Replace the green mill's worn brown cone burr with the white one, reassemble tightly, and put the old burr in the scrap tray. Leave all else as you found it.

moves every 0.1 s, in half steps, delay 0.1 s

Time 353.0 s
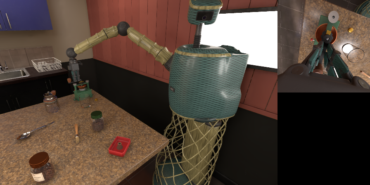C525 R359617566500600500567500426014e467513594

hold
hold
R499506498
R499514498
R500512497
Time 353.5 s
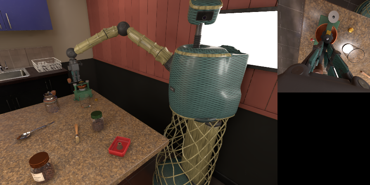C525 R359618566500600500567500426014e466513594

R500506497
hold
hold
R500504497
R500502497498500501513
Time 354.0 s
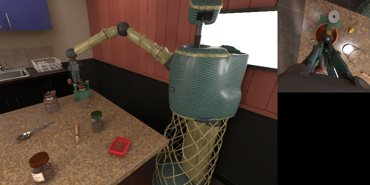C525 R359618566500600500567500426014e466513594

R500500497
hold
hold
R502494499
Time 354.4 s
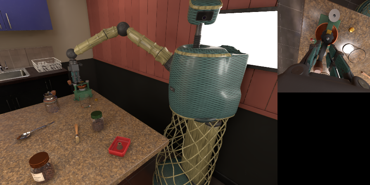C525 R359618566500600500567500426028e466513594

R502478499
R502456499e511478494
R510434497
R525430493502498499516
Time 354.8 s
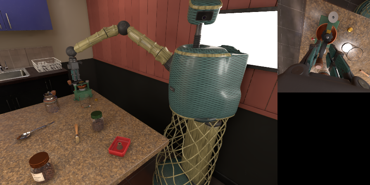C525 R359610566500600499567500426028e469509594

R555462486502484499500
R583502479500466500500
R598526474500446500500
R599528473500430500500
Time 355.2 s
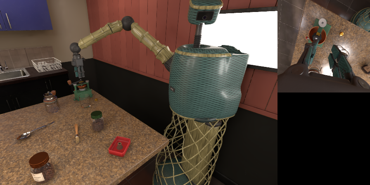C525 R375607562499600500583501444044e478501601

R597532473500422500500
R592536474502420499500
R576546479500420497500
R557552485499422498500
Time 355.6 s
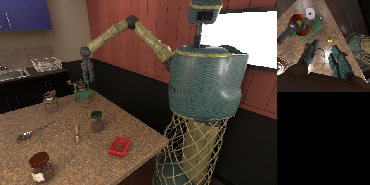C525 R394615557499600501600501500044e485502613

R538558490499422498500
R525558493500422500500
R515562496502422499500
R507562496500422500500
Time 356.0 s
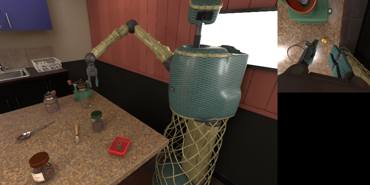C525 R400628556500600501583500555044e483511621

R503562497500420500500
R503564500500420500500
R501564502500422500500
R502560499500424500500
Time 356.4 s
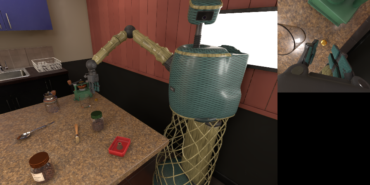C525 R400642556500600501538499592044e478523625

R502550499500438500500
R502540499498456501500
R502522499498476501500
hold
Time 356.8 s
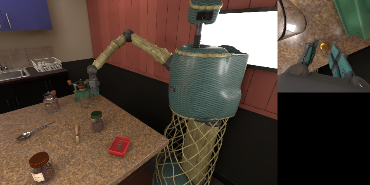C525 R400651556500600500504500600044e475529626

hold
hold
R502516499
R500534500
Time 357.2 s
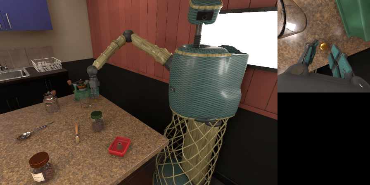C525 R401652556500600500504500600044e475530626

R500540500
R499530498
R502516499
hold
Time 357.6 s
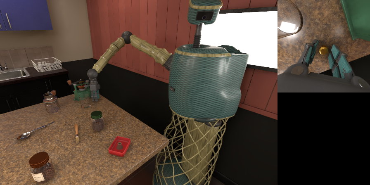C525 R400659556500600500504500600044e472533625

hold
R502498499500500500460
R499500498500500500460
R499500498500500500460
R502498499
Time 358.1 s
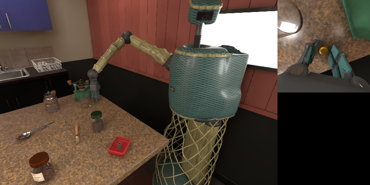C525 R400659556500600500504500600044e472533624

hold
hold
R502500499500500500468
hold
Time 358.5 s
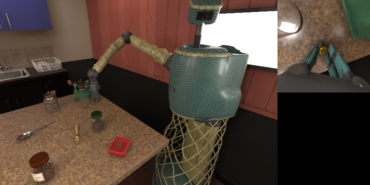C525 R400659556500600500504500600024e472533625

hold
hold
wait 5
R500478500
R499452498500494500500
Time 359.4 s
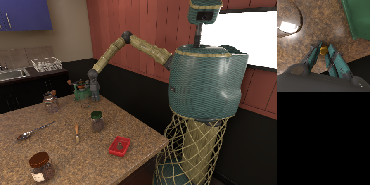C525 R400658556500600500504500600024e473532625

R500424497500458500500
R503408497500420500500
R502396499500400500500
R497392500502398499500
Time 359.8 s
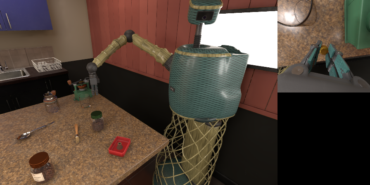C525 R400639556500600499456500590024e479529632

R487396506502402499500e521504526
R475404510500406500500
R458420518500408500500
R442438527501412502500e486540509
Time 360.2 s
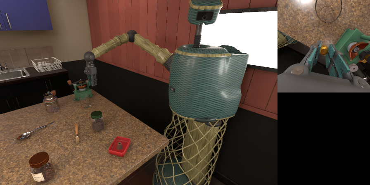C525 R395618558500600500408500539024e483530636

R430454531501414502500e476562509
R425470538500416500500e475542495
R425478538500418500500e472518479
R427480534501418502500
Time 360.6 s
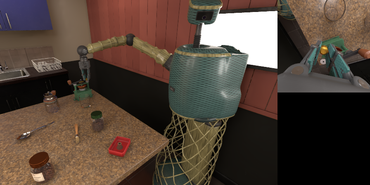C525 R379610566501600499403501477024e477539635

R429480530503416503500
R442492524503410503500e472524479
R461514516501406502500
R479526512501404502500
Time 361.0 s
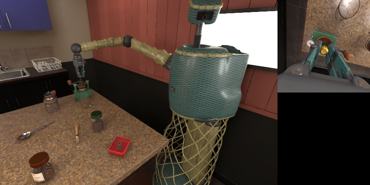C525 R367609571501600500437501422024e472543630

R491516505500402503500
R500502497500402503500
R503496495501404502500
R503498497502422499500
